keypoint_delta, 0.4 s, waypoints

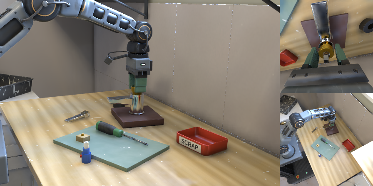R -2 276 1165, 0 100 0, -34 0 94, 49. Camera 1244, 1 25 97, 100 -2 0

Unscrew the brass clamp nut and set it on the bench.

R500500500480500496521500504
